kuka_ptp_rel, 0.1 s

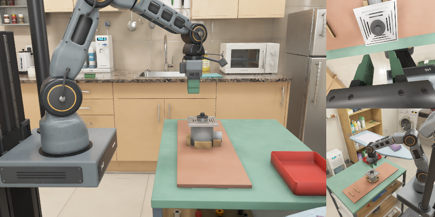R joints -24 16 101 0 63 25, 462 177 215, 0 0 -100, -2 -100 0, 32. Torso joints 530. Base. Camera 387 -820 399, -3 97 -25, 100 3 -1

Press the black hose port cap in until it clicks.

PTP_REL {A1 -0.46, A2 -1.40, A3 0.85, A4 -0.01, A5 0.55, A6 0.47}
